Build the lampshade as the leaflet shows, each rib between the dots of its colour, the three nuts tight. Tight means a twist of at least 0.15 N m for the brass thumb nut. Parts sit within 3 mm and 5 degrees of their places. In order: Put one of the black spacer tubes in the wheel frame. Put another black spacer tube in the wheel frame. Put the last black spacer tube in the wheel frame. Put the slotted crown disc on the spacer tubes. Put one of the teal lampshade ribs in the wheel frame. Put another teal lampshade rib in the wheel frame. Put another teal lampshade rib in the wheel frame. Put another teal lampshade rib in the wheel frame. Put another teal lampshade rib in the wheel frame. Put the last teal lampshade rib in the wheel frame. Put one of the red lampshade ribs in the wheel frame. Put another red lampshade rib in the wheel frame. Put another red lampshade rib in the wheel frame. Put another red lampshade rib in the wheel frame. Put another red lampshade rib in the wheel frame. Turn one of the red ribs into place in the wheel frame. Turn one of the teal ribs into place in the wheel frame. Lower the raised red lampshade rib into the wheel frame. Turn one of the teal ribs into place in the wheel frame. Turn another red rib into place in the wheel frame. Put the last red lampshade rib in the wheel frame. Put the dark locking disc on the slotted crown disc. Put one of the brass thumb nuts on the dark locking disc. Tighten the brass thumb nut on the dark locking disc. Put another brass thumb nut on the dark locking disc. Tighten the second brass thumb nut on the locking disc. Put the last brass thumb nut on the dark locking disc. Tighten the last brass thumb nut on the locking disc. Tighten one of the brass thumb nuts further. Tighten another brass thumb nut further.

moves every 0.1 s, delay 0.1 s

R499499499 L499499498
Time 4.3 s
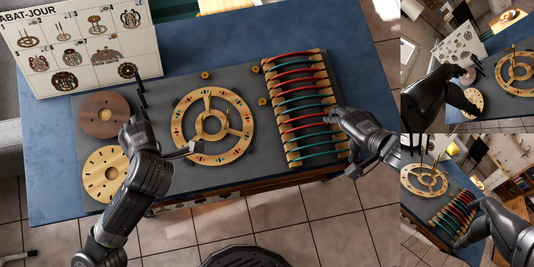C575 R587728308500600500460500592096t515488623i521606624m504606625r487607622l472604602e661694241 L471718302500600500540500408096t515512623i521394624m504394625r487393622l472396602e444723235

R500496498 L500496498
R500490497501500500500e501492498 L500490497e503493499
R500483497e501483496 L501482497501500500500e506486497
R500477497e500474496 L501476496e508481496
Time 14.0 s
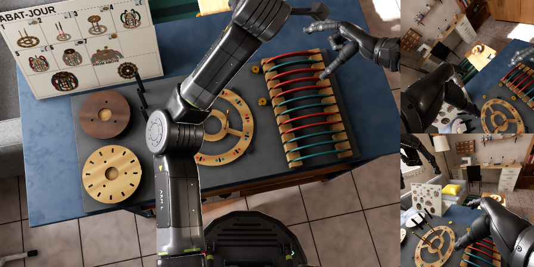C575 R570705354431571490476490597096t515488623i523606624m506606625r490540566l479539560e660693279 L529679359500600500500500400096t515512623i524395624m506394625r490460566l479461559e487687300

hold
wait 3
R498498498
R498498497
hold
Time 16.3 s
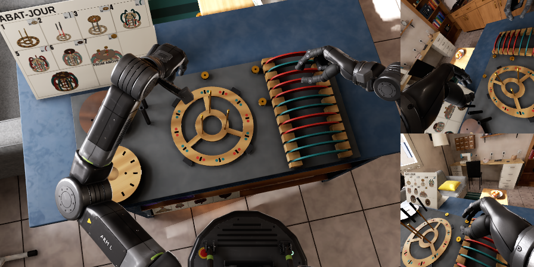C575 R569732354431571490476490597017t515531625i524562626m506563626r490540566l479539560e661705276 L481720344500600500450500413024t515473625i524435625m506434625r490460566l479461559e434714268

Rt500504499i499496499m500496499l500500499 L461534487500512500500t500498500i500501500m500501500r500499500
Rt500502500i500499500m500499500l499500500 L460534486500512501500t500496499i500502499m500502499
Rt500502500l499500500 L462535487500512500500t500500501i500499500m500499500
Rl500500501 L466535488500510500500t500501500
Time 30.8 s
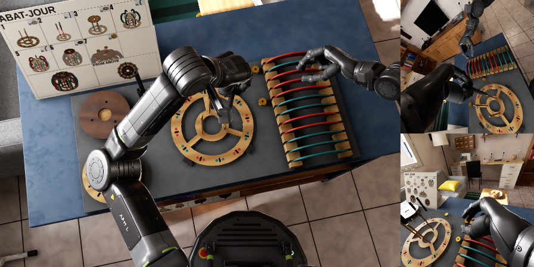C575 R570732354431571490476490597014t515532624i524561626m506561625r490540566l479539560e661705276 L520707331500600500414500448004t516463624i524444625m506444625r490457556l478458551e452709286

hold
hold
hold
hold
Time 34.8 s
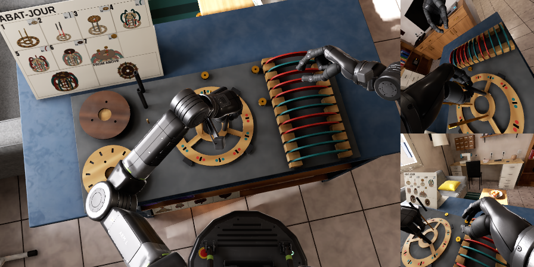C575 R570732354431571490476490597014t515532624i524561626m506561625r490540566l479539560e661706276 L519755331500600500414500448008t516465624i524442625m506442625r490457556l478458551e446734269

Lt500506500i500495500m500494500r500501501l500501501
Lr500503503l500500503
Lt499503500r500502506l500501504
L500497499t499501500l501503504
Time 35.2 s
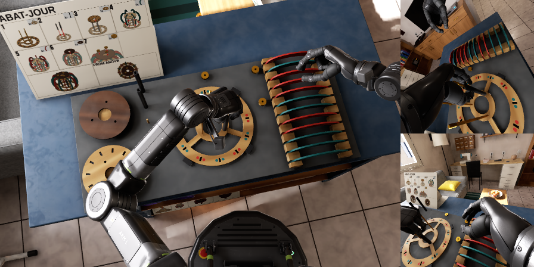C575 R570732354431571490476490597014t515532624i524561626m506561625r490540566l479539560e661706276 L519755331500600500414500448018t516470624i524437625m506437625r490460558l478458553e446734269

L500488499i500499500r500500503l501502505
L500476499r500500502
L500461499r500500502
L497451500500499500500t500501500m500499500r500500502l500500502
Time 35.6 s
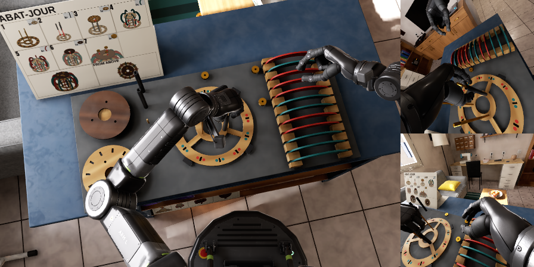C575 R570732354431571490476490597014t515532624i524561626m506561625r490540566l479539560e661706276 L519749331500600500415500448020t515471624i524436625m506436625r490460563l479461558e447730272

L485456504500494500500r500500502
L471468508500489500500r500500502
L457485511500485500500
L450498513500483500500
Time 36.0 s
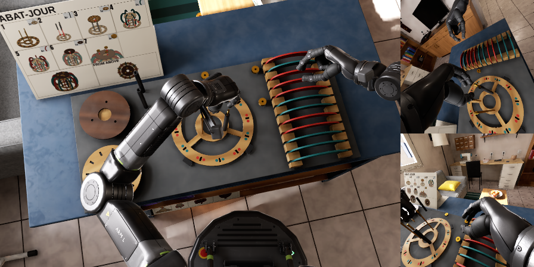C575 R570732354430571490476490597014t515532624i524561626m506561625r490540566l479539560e661705276 L511733334500600500421500439021t515471625i524436625m506435625r490460565l478461560e442723272

L447505514500482500500
L448505515500481500500
L449506515500481500500
L449505515500482500500
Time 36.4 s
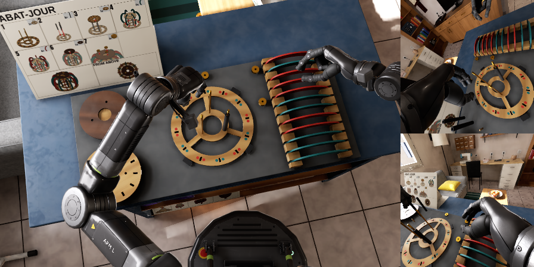C575 R570732354431571490476490597014t515532624i524561626m506561625r490540566l479539560e661706276 L489735340501600500440500420021t515472625i524436625m506435625r490460566l478461560e434722264

L448505515500482501500
L449506515500481501500
L449508515500481501500
L454511513501483500500
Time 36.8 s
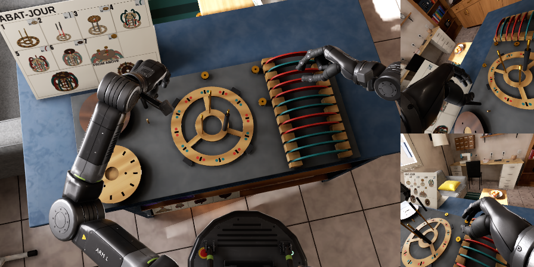C575 R570732354431571490476490597014t515532624i524561626m506561625r490540566l479539560e661706276 L467738347500600499463500407021t515472625i524436625m506435625r490460566l478461560e429720259

L469516508501489500500
L487520503501495501500
L498513500
L500505499
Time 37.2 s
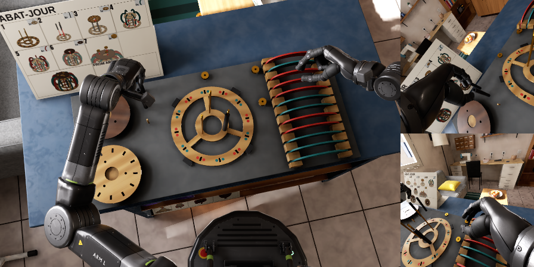C575 R569732354431571490476490597014t515532624i524561626m506561625r490540566l479539560e661706276 L456745350500600500476500403021t515472625i524436625m506435625r490460566l478461560e428722256

L501499499500500500500
hold
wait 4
L502498499
hold
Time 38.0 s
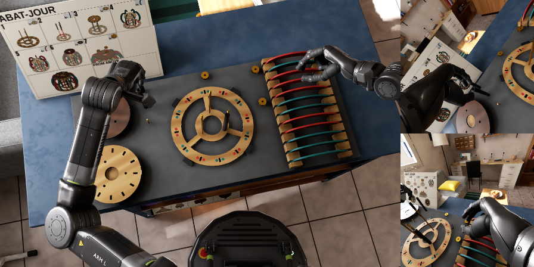C575 R570732354431571490476490597014t515532624i524561626m506561625r490540566l479539560e661706276 L456746350500600500476500403021t515472625i524436625m506435625r490460566l478461560e428722256

hold
hold
L502508499e499500498
L502519499
L502526499
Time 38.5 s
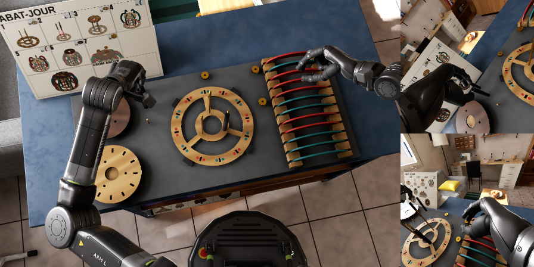C575 R570732354431571490476490597014t515532624i524561626m506561625r490540566l479539560e661705276 L457748350500600500476500403021t515472625i524436625m506435625r490460566l478461560e428722255

L501525499t500497500i500501500m500502500
L501515499t500494500i500503500m500504500
Lm500504500
Lt500495500i500504500m500505500
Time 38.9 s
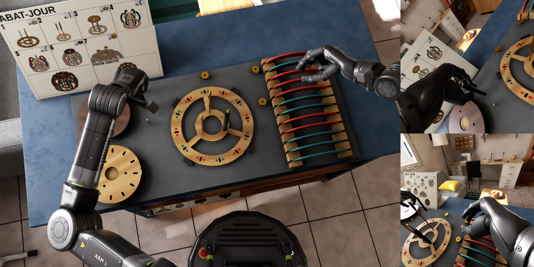C575 R570732354431571490476490597014t515532624i524561626m506561625r490540566l479539560e661705276 L457757350500600500476500403015t515468625i524438625m506438625r490460566l478461560e429725254

Lt500495500i500504500m500505500
Lt500495500i500504500m500505500
Lt500500499i500504501m500499500
Lt500501499i500504500
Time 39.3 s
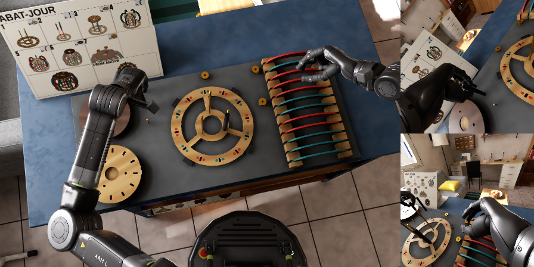C575 R570732354431571490476490597014t515532624i524561626m506561625r490540566l479539560e661705276 L457756350500600500476500403007t515464625i524442625m506442626r490460566l478461560e429725254

Li499506500
Lt500496499i499502499m500502499
Lt501490498i499502499m500505499r500500498l501500498
L500496499t501492498i500500499m500504499r500500497
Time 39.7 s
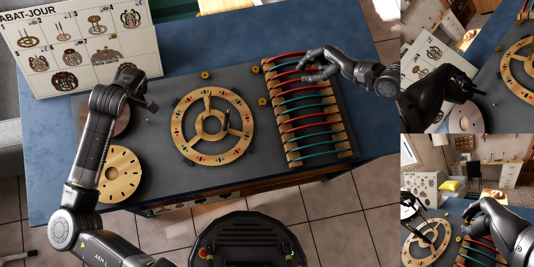C575 R570732354431571490476490597014t515532624i524561626m506561625r490540566l479539560e661705276 L457756350500600500476500403007t515465624i524445626m506441625r490460566l478461560e429725254

L500484499i499502499r500500497l501500497
L501468499t501493498i499504498m500504498r500500497
L503455499r500500497l500500497
L506450499t501492498r500500497
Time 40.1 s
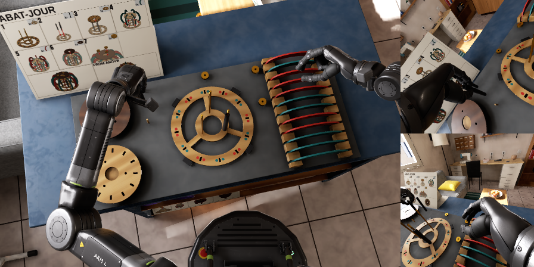C575 R569732354431571490476490597014t515532624i524561626m506561625r490540566l479539560e661705276 L457748350500600500476500403005t515463624i524444625m506442625r490460562l479461557e428721256

L513450498500499500500i499503499r500500497l500500498
L522453497r500499498l501499498
L530457496500499500500
L535460496500499500500r500499498l500499498
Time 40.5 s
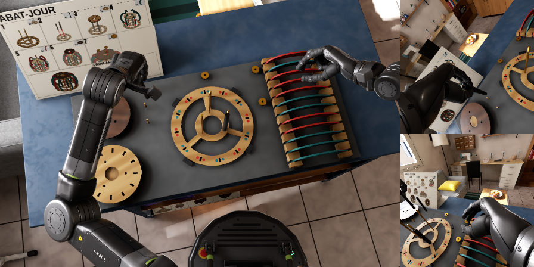C575 R570732354431571490476490597014t515532624i524561626m506561625r490540566l479539560e661705276 L464728350500600500477500403005t515463624i524444625m507441625r490460559l479460554e431716264

L536460495500498500500
L536460495t501492497i499504499m499505498r499499499
L537462495500498500500t501490497i499505499m499506498r499499499l500499499
L539466495499498500500t501492498m500505498
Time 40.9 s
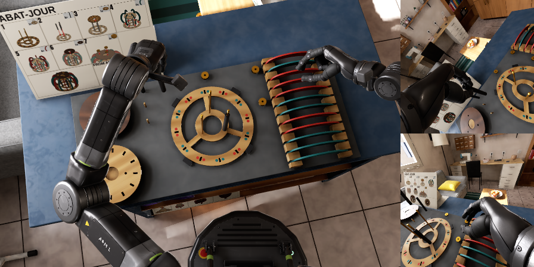C575 R570732354431571490476490597014t515532624i524561626m506561625r490540566l479539560e661705276 L478712348500600501480501402005t515463624i523444625m506442625r490459557l479459552e438710274

L544474495499498500500t500493498i500504498r500498499
L547482495500498500500t500492497
L551492494500498500500t500492498i499503499e523488520
L548499494500498500500e519487516
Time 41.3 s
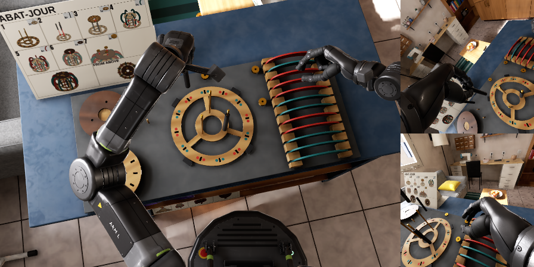C575 R570732354431571490476490597014t515532624i524561626m506561625r490540566l479539560e661705276 L497703346500600500483500401005t515463624i524445625m507442625r490457556l478458551e448705284

L530506495500498500500t501492498e510495508
L512510497t501491497i499504499
Lt501492497
L499502499i500503499
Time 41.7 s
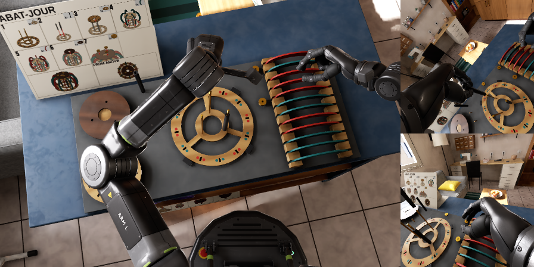C575 R570732354431571490476490597014t515532624i524561626m506561625r490540566l479539560e661706276 L508706345500600500485500401005t515463624i524444626m507442625r490457556l478458551e451704286

hold
Lt500493498
hold
hold
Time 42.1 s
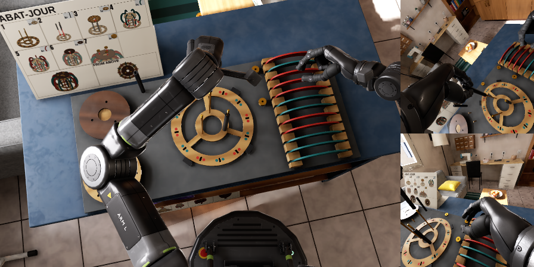C575 R570732354431571490476490597014t515532624i524561626m506561625r490540566l479539560e661706276 L508706345500600500485500401005t515463624i524444626m507442625r490457556l478458551e451704286

L499499499
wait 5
L499499499
hold
hold
hold
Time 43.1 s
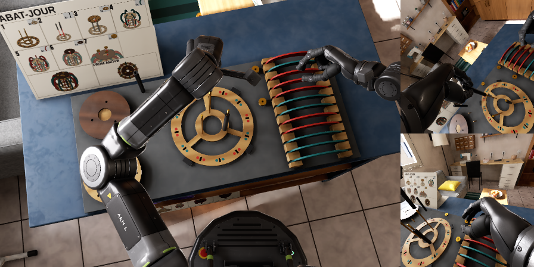C575 R570732354431571490476490597014t515532624i524561626m506561625r490540566l479539560e661706276 L508706345500600500485500401005t515463624i524444626m507442625r490457556l478458551e451704286

L500500499
L500501499
L500502498
L500502498
L500502499
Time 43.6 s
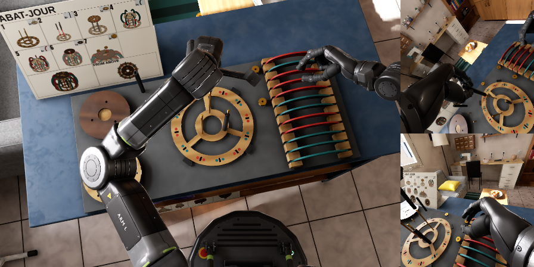C575 R570732354431571490476490597014t515532624i524561626m506561625r490540566l479539560e661706276 L508707345500600500485500401005t515463624i524444626m507442625r490457556l478458551e450705286

L499503499
L499504499
L500504499
L500503499
